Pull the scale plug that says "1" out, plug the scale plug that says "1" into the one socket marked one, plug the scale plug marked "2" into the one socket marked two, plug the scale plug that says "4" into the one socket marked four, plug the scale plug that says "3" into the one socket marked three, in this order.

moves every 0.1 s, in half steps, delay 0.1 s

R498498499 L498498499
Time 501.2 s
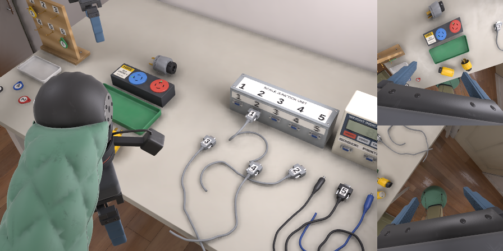C549 R463642332500600500534500406110e446605208 L435653470500600500534500406110e330618538

hold
R496498505502502501500
R493500512505504504500
R491502520508504507500
R486504527510506512500
R482506536513510516500e514504520
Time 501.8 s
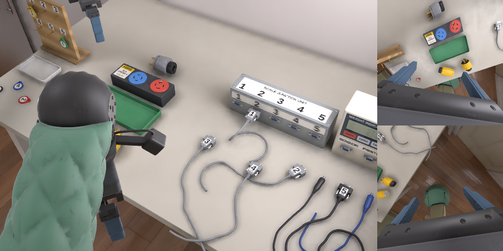C549 R462643335496600504532505405110e447605209 L435653470500600500534500406110e330618538

R480506544515514518500e516506521
R478504554518516521500e518510521
R475504563520520527500e521514529
R472500571522522532500e522516532
R470496576523526536500e522518532
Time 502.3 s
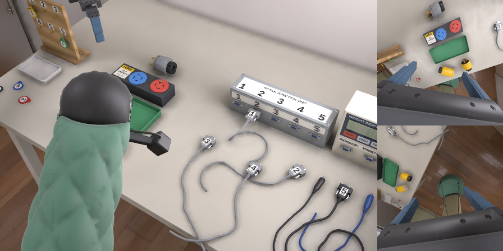C549 R457645348479596520515524404110e450607213 L435653470500600500534500406110e330618538

R472490583523530541500e524520534
R474486588522534544500e525522537
R478476594523538549500e526528539
R484472596523540553500e526530539
R491466599521544559500e525530541
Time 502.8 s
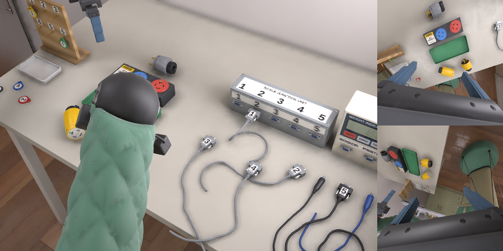C549 R451641371455576547474540412110e455611220 L435653470500600500534500406110e330618538

R501464603518546566500e526534546
R515458604514550571500e525540548
R530456605512552577500e526540552
R545462599510552578500e524542551
R564466600510556584500e522548551
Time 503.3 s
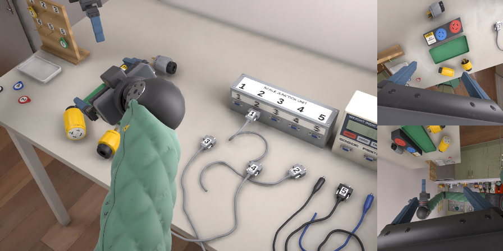C549 R454632398447536577423516439110e461618230 L435653470500600500534500406110e330618538

R580474595506558589500e521550554
R594488588502556592500e519552554
R609502580502556594500e518552556
R624508569503558591500e515552557
R641508558504560587500e515548559
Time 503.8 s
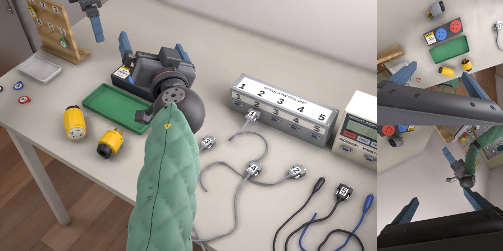C549 R478629422477502597417447481110e466627243 L435653470500600500534500406110e330618538

R656506544505560585500
R666508531506562583500
R665520516505562580500
R655538506503560580500e510538561
R641552494501558579500e508540560
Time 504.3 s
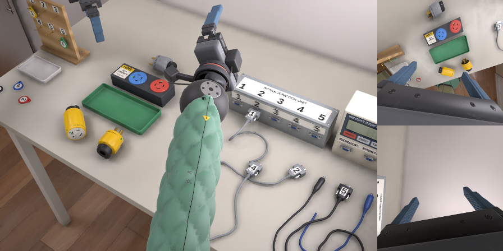C549 R519634431530501595474404509110e469635255 L435653470500600500534500406110e330618538

R622572487499556583500e507540562
R598584483498552580500e506534560
R575596481496550580500e506528564
R553600483493548578500e506522566
R531606492491544578500e509512576
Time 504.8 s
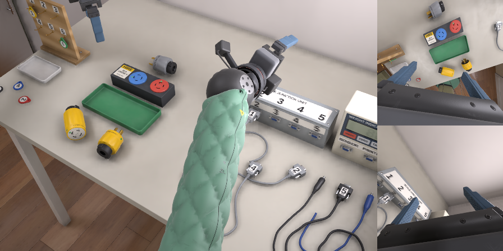C549 R546655429557536574548412506110e470643268 L435653470500600500534500406110e330618538

R510606502487542576500e510502584
R493600506485542571500e512486590
R481588510482542566500e512476596
R474574507480542561500e509474597
R466560507478540554500e505474596
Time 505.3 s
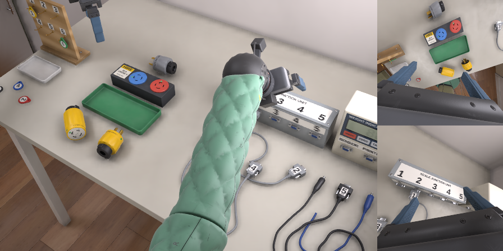C549 R546682430543577546590458486110e473642285 L435653470500600500534500406110e330618538

R463544501476538547500e501476590
R462534499479536541500e500478587
R463524497478534537500e498478582
R463516495479530533500e495484577
R465506498481526529500e494484574
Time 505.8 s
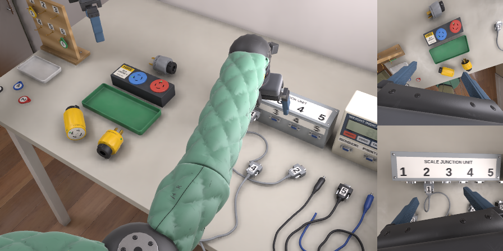C549 R537693431520596519591489460110e474634303 L435653470500600500534500406110e330618538

R470502495483524524500e493486566
R474498497484520520500e492490563
R476494496486516514500e493492555
R480494497490512511500e493496549
R486494497493510508500e493500542
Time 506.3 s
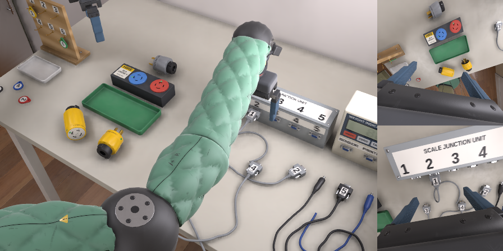C549 R530693431504600503583498445110e473629314 L435653470500600500534500406110e330618538

R490494498495506507500e493504538
R494494498497504503500
hold
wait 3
R497496497
R496494494
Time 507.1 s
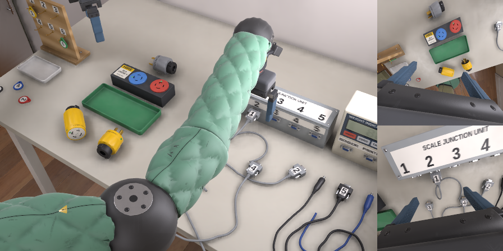C549 R529693431500600500581500441110e473628317 L435653470500600500534500406110e330618538

hold
R499494496
R499496497
hold
R498500499500500500460
R504516508500500500460
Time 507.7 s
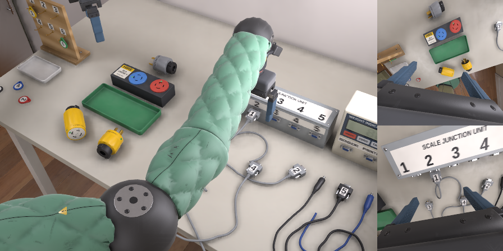C549 R529693431500600500581500441110e473627316 L435653470500600500534500406110e330618538

R509532516502498501460
R512542519502498501460 L499496497
R512540519500498500478
R510542519
R511536517501498498500
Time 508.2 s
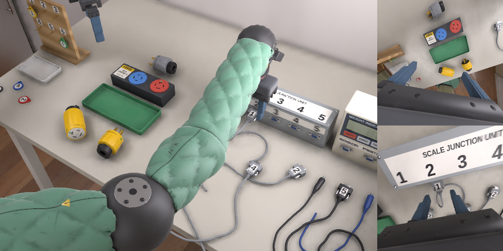C549 R531701435499600500582501442049e471632323 L435653470500600500534500406110e330618538

R508530514
R505522510
R502512505e485510546
hold
hold
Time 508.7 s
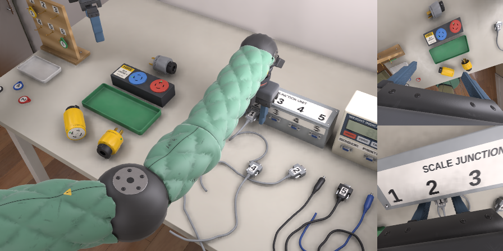C549 R534709439500600500582500443049e469636330 L435653470500600500534500406110e330618538

hold
R497496497500500500460
R497496497500500500460
R497496497500500500460
R499498497500500500490
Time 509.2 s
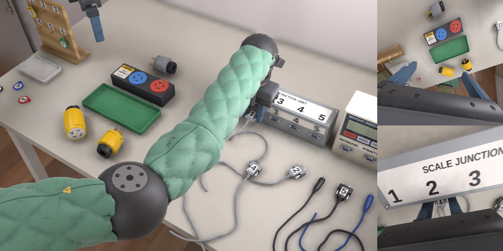C549 R534709439500600500582500443031e469635330 L435653470500600500534500406110e330618538

R499498497500500500490
R499498497500500500490
hold
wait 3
R496498494
R495498490
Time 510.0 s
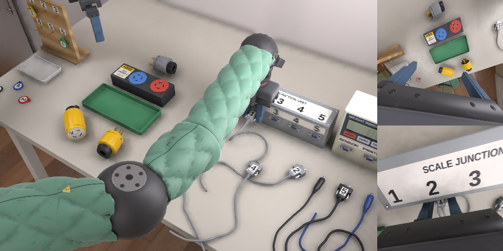C549 R534709439500600500582500443031e469635330 L435653470500600500534500406110e330618538

R492498486
R489496483
R486496480
R485496477
R486496480
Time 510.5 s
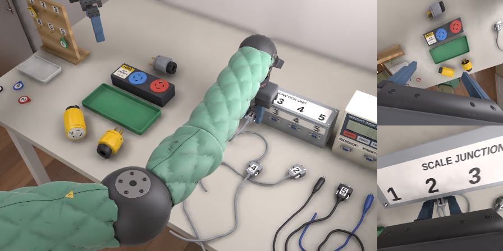C549 R533709438500600501582500443031e470635326 L435653470500600500534500406110e330618538

R492498486
hold
hold
R498496499 L499498497
R497494497
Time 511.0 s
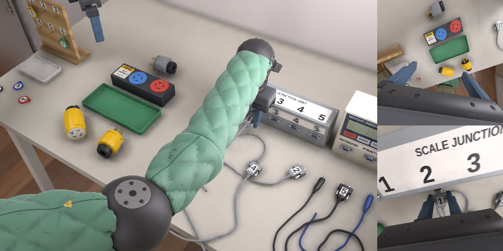C549 R531709435499600500582500443031e470636324 L435653470500600500534500406110e330618538

R492494497
R471496504
R446496512 L499496497
R434496516e496508511
R439496516e495506513
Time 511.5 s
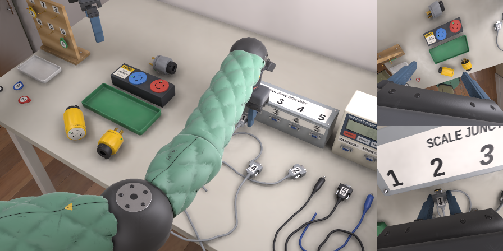C549 R526709436500600500582500443031e470636322 L435653470500600500534500406110e330618538

R465496519
R490496522
R504496518
R507498511
R506496507
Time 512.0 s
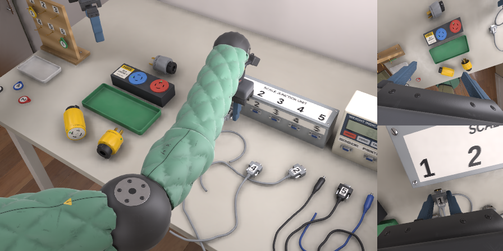C549 R518709442499600500582500443031e470636325 L435653470500600500534500406110e330618538

R503496503
hold
R498496499
hold
R500496500
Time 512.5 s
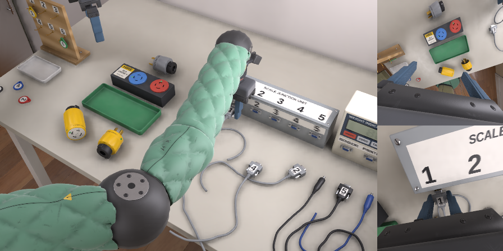C549 R520709443500600500582500443031e469636327 L435653470500600500534500406110e330618538

hold
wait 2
R500496500
R503496503
R504496506
R504496506
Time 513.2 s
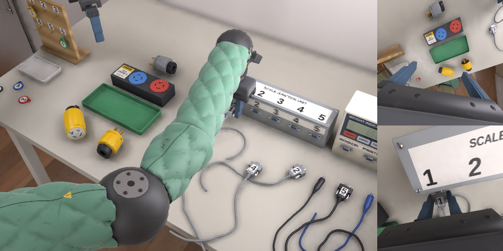C549 R520709444499600500582500443031e469636328 L435653470500600500534500406110e330618538

R503496503
R503496503501500498500
R503496503
R503496503
R504496506
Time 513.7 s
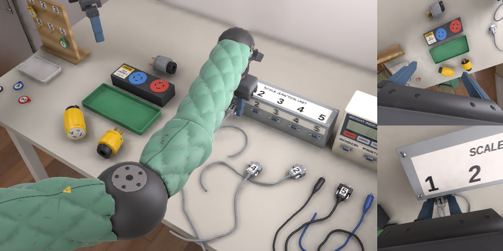C549 R521709445500600500582500443031e468636330 L435653470500600500534500406110e330618538

R506496507
hold
hold
R506496507
R507496509
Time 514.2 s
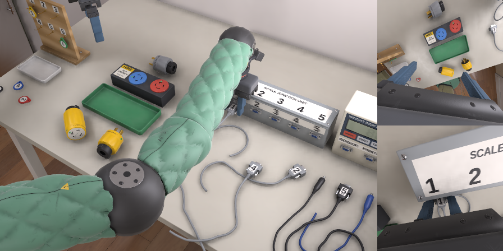C549 R522709446499600499582500443031e468636332 L434653470500600500534500406110e330618538

R509496512
R509498512
R507496509
hold
hold
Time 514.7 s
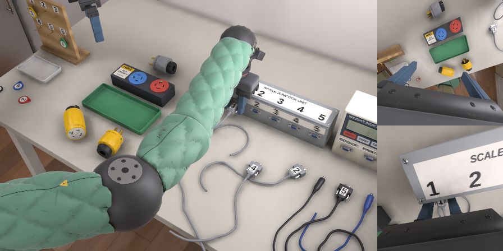C549 R522709447499600498582500443031e467636334 L434653470500600500534500406110e330618538

R505496508
R503496503
R500496500
R499496497
R496496494
hold
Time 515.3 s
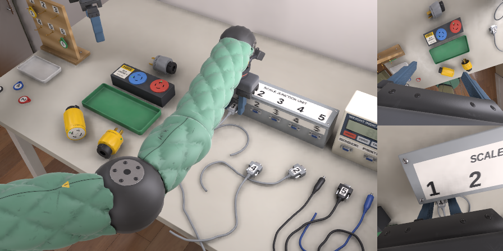C549 R522709447500600499582500443031e468636333 L435653470500600500534500406110e330618538

hold
R495496496502500501518
L497496497
hold
L499496497
